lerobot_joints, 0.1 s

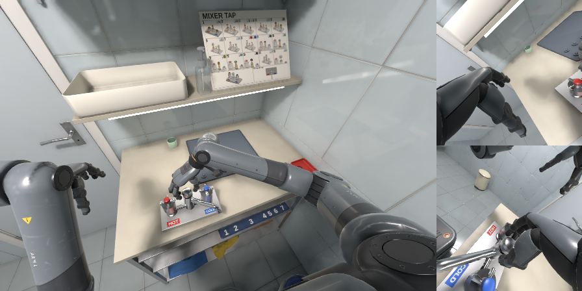R joints 40 38 -48 109 78 -71 -36, 475 6 138, 0 0 -100, -13 99 0, 45, tips 17 16 124, 26 78 125, 6 77 124, -13 40 65. L joints 11 8 2 138 7 -111 7, 468 266 272, 0 0 -100, -100 0 0, 96, tips 17 13 122, 29 -106 123, 6 -107 125, -18 -107 121. Torso joints 762. Base. Camera 130 -24 682, 71 -19 -68, -26 -96 0
{"right_j1.pos": 39.9, "right_j2.pos": 38.1, "right_j3.pos": -48.0, "right_j4.pos": 109.2, "right_j5.pos": 77.5, "right_j6.pos": -71.4, "right_j7.pos": -35.9, "right_grip.pos": 47, "right_thumb_x.pos": 16.8, "right_thumb_y.pos": 15.7, "right_thumb_z.pos": 123.6, "right_index_x.pos": 26.4, "right_index_y.pos": 77.8, "right_index_z.pos": 124.7, "right_middle_x.pos": 5.6, "right_middle_y.pos": 77.4, "right_middle_z.pos": 124.3, "right_ring_x.pos": -13.1, "right_ring_y.pos": 40.2, "right_ring_z.pos": 65.4, "left_j1.pos": 10.5, "left_j2.pos": 7.7, "left_j3.pos": 1.7, "left_j4.pos": 138.3, "left_j5.pos": 6.7, "left_j6.pos": -111.4, "left_j7.pos": 7.2, "left_grip.pos": 100, "left_thumb_x.pos": 16.9, "left_thumb_y.pos": 12.7, "left_thumb_z.pos": 122.0, "left_index_x.pos": 29.1, "left_index_y.pos": -106.0, "left_index_z.pos": 123.5, "left_middle_x.pos": 5.6, "left_middle_y.pos": -106.9, "left_middle_z.pos": 124.6, "left_ring_x.pos": -18.0, "left_ring_y.pos": -107.0, "left_ring_z.pos": 121.0, "t1.pos": 761.8, "forward.pos": 0.0, "left.pos": 0.0, "turn_left.pos": 0.0}

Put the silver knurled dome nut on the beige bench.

{"right_j1.pos": 31.8, "right_j2.pos": 38.8, "right_j3.pos": -48.6, "right_j4.pos": 118.5, "right_j5.pos": 53.3, "right_j6.pos": -65.8, "right_j7.pos": -3.5, "right_grip.pos": 47, "right_thumb_x.pos": 17.0, "right_thumb_y.pos": 15.9, "right_thumb_z.pos": 123.6, "right_index_x.pos": 26.6, "right_index_y.pos": 78.0, "right_index_z.pos": 124.6, "right_middle_x.pos": 5.6, "right_middle_y.pos": 77.6, "right_middle_z.pos": 124.3, "right_ring_x.pos": -13.3, "right_ring_y.pos": 40.3, "right_ring_z.pos": 65.7, "left_j1.pos": 10.7, "left_j2.pos": 7.8, "left_j3.pos": 1.8, "left_j4.pos": 138.3, "left_j5.pos": 6.7, "left_j6.pos": -111.6, "left_j7.pos": 7.2, "left_grip.pos": 100, "left_thumb_x.pos": 16.9, "left_thumb_y.pos": 12.7, "left_thumb_z.pos": 122.0, "left_index_x.pos": 29.1, "left_index_y.pos": -106.0, "left_index_z.pos": 123.5, "left_middle_x.pos": 5.6, "left_middle_y.pos": -106.9, "left_middle_z.pos": 124.6, "left_ring_x.pos": -18.0, "left_ring_y.pos": -107.0, "left_ring_z.pos": 121.0, "t1.pos": 760.9, "forward.pos": 0.0, "left.pos": 0.0, "turn_left.pos": 0.0}
